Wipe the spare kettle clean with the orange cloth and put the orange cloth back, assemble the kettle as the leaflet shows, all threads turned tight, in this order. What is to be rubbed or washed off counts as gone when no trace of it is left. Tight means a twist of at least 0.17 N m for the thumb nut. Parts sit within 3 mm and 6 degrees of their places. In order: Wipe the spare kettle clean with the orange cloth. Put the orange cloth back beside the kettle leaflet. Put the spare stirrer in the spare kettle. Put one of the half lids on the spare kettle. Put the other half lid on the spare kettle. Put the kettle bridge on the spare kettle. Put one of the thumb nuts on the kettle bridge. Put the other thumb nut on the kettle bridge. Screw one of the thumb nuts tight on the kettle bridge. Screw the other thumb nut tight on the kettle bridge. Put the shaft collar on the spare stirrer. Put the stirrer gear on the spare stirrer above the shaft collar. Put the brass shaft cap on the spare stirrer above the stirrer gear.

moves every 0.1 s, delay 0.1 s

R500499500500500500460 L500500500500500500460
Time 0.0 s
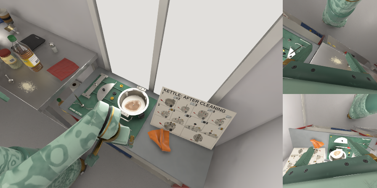C559 R477641282499600501402499518110e425573233 L327660338501600500402501518110e261609308

R495498499500500500460 L499495501500500500460
R487495498500500500460 L497488504500500500462
R477491496500500500468 L495479509e495496510
R467487495 L492471513e486492515
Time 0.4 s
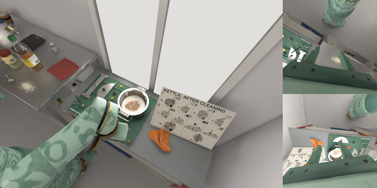C559 R474639286499600501402499518038e425572234 L328655340501600500402501518064e262608309

R459484495 L490464516e481488519
R453483494500500500500 L489459518e484486523
R450482493 L488456519e481482525
R450481493 L488455520e470475526
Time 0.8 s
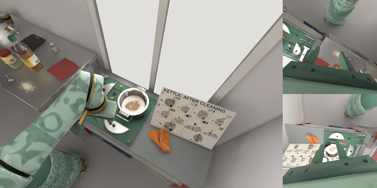C559 R463632304500600500402500518038e431568240 L334637347501600500402501518064e268602321

R449480493500500501500 L488455519e460467525
R448480493 L488454519e456459524
R448481493500499501500 L488454519e457452523
R450481493e472492520 L488455518e462447521
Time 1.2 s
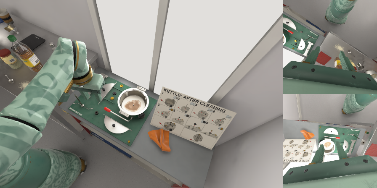C559 R450623325500600500401500517038e437559253 L341615356500600500402500519064e272584342

R451480493e468507515 L488454519e470446520
R450481492e463516511 L489454519e479447519
R449482492500501501500e459518509 L489456518e488453517
R448481492e456515508 L489458517e495459515
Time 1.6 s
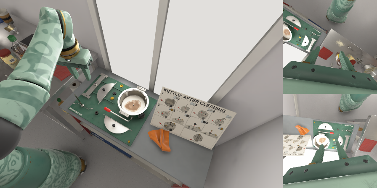C559 R440616341499600500402499518038e436565270 L346598363500600500402500519064e276561354

R449480492e454510507 L491465514e497464512
R450480492 L493472511e500472509
R450481491 L495480508e502482506
R450481491 L497487505
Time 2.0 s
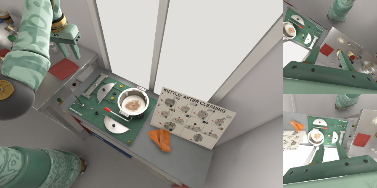C559 R427607363499600500402499518038e431567290 L350584368500600499402500519064e280548355

R452481492 L499492502
R454483492
R460485492 L500499500
R469488494501499501500
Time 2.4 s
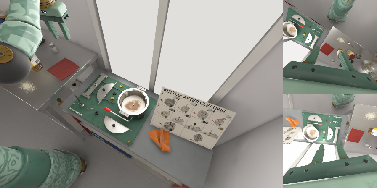C559 R418600378499600500402499518038e422563309 L350583369500600499402500518064e281547355

R479492496
R487494497
R493497498
hold
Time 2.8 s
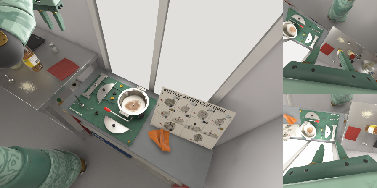C559 R414598384499600500401499517038e418562315 L350583369500600500402500518064e281547355

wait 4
L500499499
hold
hold
hold
B500499500
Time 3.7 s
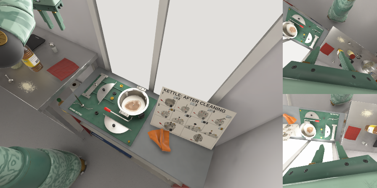C559 R414598384499600501401499517038e418562315 L350583369500600500402500518064e281547355

B501496499
B501492497
L501500501 B501488496
B502484495
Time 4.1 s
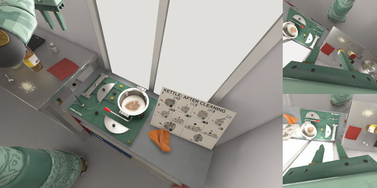C559 R418598383500600501402499518038e422562314 L353583368500600500402500519064e285547355

B503481494
B503477493
R500499500 B503473492
B504470490
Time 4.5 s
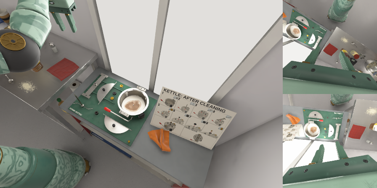C559 R430598381500600501402499520038e433562310 L366583367500600499402500521064e297547355

B505467489
B505464489
B505461488
B505458487
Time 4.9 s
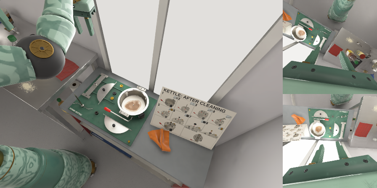C559 R450598375499600501403499523038e450562305 L385583364500600499403500525064e315547355

B505456486
B506454485
B506452485
B506450485
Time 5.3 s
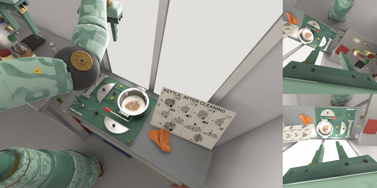C559 R476598367499600501404499528038e472562297 L410583358500600500404500529064e340547353

B506449484
B506448483
B507448483
B507447484
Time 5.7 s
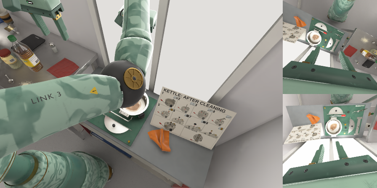C559 R507598355499600501406499533038e496562287 L441583350500600500406500535064e367547349

B506447484
B506447483
B507447483
B507449484
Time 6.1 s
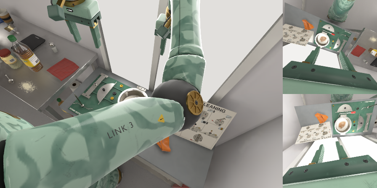C559 R531598344499600501407499537038e521562275 L465583342500600500408500539064e395547344

B506450484
B506451484
B506452485
B506455486
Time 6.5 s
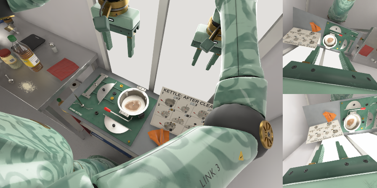C559 R557598332500600501409499542038e543562263 L490583333500600500410500543064e420547338

B505457487
B505459487
B505462488
B505464489
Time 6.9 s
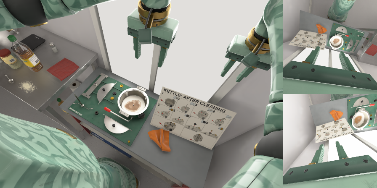C559 R577598320499600501411499545038e561562253 L511583324500600500412500547064e441547332

B504468490
B503471491
B503474492
B503478493
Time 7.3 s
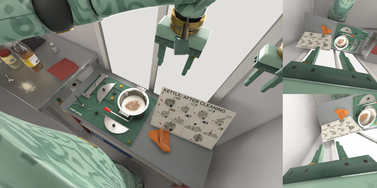C559 R592598312499600501412499548038e573562244 L526583317500600500413500549064e456547327

B503482494
B502485495
B501489496
R500499498 B501493498
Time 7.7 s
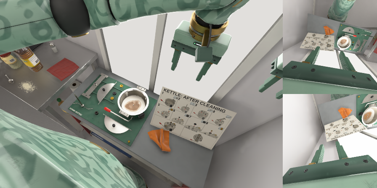C559 R600598307499600501413499549038e580562240 L534583314500600500414500551064e464547325

hold
hold
hold
R500500499 L500500499
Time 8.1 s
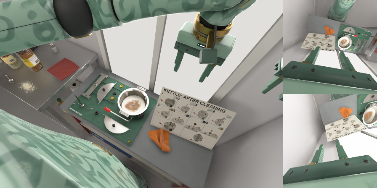C559 R600598307500600501413499549038e580562240 L534583314500600500414500551064e465547324

R501502500 L501502500
R501505500e502501503 L501506500e496498499
R500509500e503503504 L501509500e495498498
R500512500e503507504 L500511499e496502499
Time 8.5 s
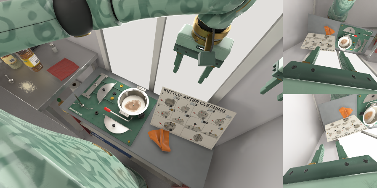C559 R600601307500600501413499549038e581563239 L534586313500600500414500551064e464547325

R500514499e502510503 L499514499e497507499
R500517499e502514502 L500517499e498511499
R501520500e502516502 L501520500e498513499
R501523500e502518502 L501523500e498516499
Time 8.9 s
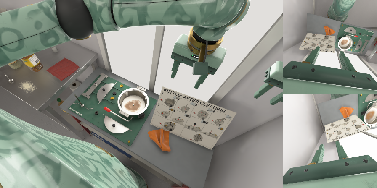C559 R600609307500600501413499549038e582568238 L534594313500600500414500551064e463551327

R500525500e502520501 L500525500e498518499
R500524499e502520501 L500524499e498518499
R500522499e502519501 L500522499e498517499
R500519499e501518501 L500520499e499516500
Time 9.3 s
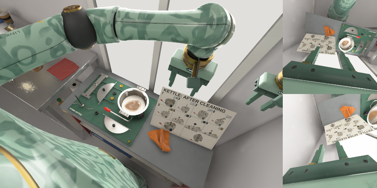C559 R600619307500600501413499549038e583577237 L534605314500600500414500551064e463559327

R501519500e501518501 L500519500e499516500
R501518500e501517502 L500517500e499516500
R500521500e501519502 L501520499e499518500
R500521500e501520501 L501522499e499519500
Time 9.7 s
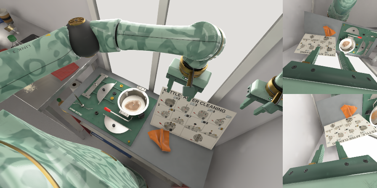C559 R600628307500600501413499549038e583585237 L534614313500600500414500551064e463567328

R500520499e501519501 L500520500e499518500
R500518499e501518501 L500518500e499516500
R500518500e501518501 L500518499e498516500
R501520500e501519501 L500521499e498518500
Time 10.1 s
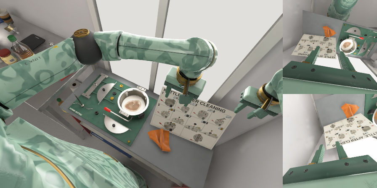C559 R600637307500600501413499549038e584593237 L534623314500600500414500551064e463574328

R501519499e501518502 L500519500e499517500
R500520499e501518502 L501519500e499517500
R500520500e500519502 L501520499e498518500
R500520500e500520502 L500521499e498519500
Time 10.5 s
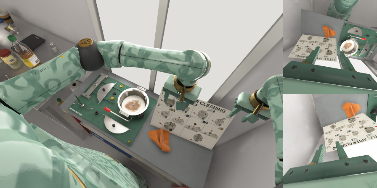C559 R600646307499600501413499549038e585602237 L534632314500600500414500551064e463582329

R500520500e501520502 L500521500e498519501
R500521500e501520502 L501521500e498519501
R500522499e501521502 L501522500e498519500
R500521499e501520502 L500520499e497519500
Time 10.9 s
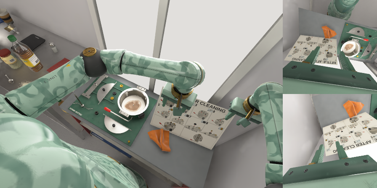C559 R600656307500600501413499549038e586611236 L534642314500600500414500551064e463591330

R500521499e501520502 L500520499e497519500
R500520499e501519502 L500520500e497518501
R501518500e501519503 L500519500e497517501
R501520500e501520503 L500521499e497518501
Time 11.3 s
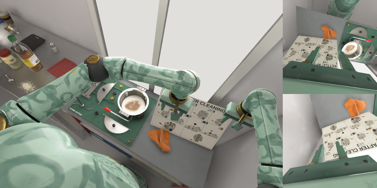C559 R600665307499600501413499549038e587620236 L534651314500600500414500551064e464599331

R500520500e500520503 L500520499e496518501
R500521500e500520503 L500521500e496519501
R500521500e501520503 L500521500e496519501
R500521499e501520503 L500521500e496518501
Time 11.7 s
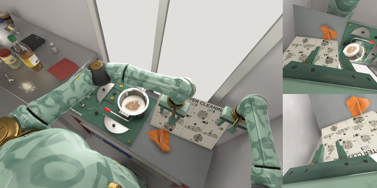C559 R600676307499600501413499549038e588629236 L534661314500600500414500551064e464607333

R500520499e501519503 L501520499e496517501
R500519500e501518503 L501519499e496517501
R500519500e501518503 L500519500e496516501
R500518499e501518504 L500518500e496516501
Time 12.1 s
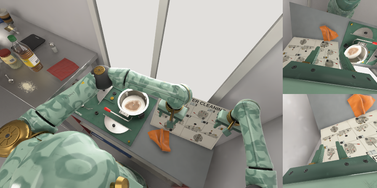C559 R600684307500600501413499550038e590637236 L534669314500600500414500551064e464615335

R501519499e501519504 L501519499e495517501
R501520500e501519504 L501519499e495516501
R500518500e501517504 L500518500e496515502
R500516500e501516504 L500517500e496513502
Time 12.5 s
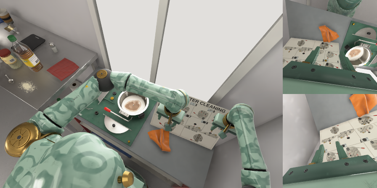C559 R600692307499600501413499549038e591645235 L534678314500600500414500551064e465622337

R500513500e501515505 L501514499e496511502
R501510499e501512504 L501511499e496509501
R501507499e501507503 L500507500e499504500
R500504500e501502501 L501503499e499500500
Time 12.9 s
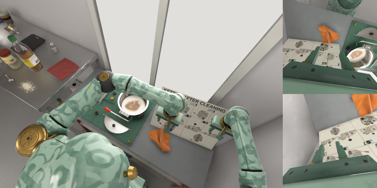C559 R600697307499600501413499549038e593650235 L534683314500600500414500551064e465625338

R500501499 Le500499500
hold
hold
hold
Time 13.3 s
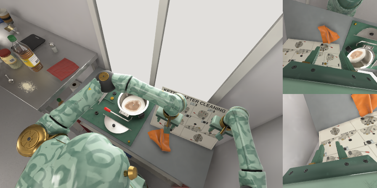C559 R600697307499600501413499550038e593650235 L534683314500600500414500551064e465625338

L500500500
R501502500 L500501500
R500508500e502502502 L500507500e500497501
R500515500e502506505 L500515500e499498502
R500518500e502511505 L500518500e498503502
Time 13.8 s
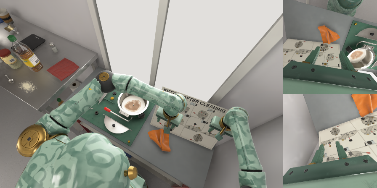C559 R600700307499600501413499549038e594651235 L534686314500600500414500551064e466625338

R500515500e502511504 L500515500e498503502
Re502505503 L501507499e501498500
Le501495499
hold
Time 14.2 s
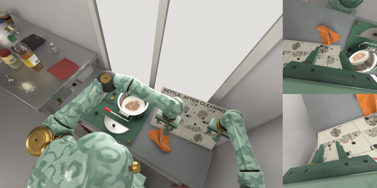C559 R600705307499600501413499550038e596654234 L534691314500600500414500551064e466624338

hold
hold
hold
E507498
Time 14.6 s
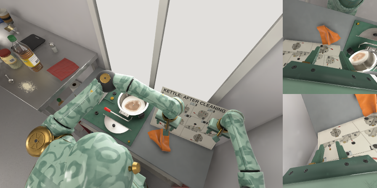C559 R600705307499600500413499550038e595654234 L534691314500600500414500551064e466624338

E527494
E555489
E586483
E614477
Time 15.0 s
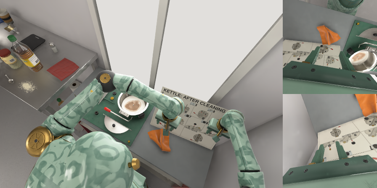C559 R600705307499600500413499550038e595654234 L534691314500600500414500551064e466624338

E637472
R500500499501500500500 E651468
E657467
E654468
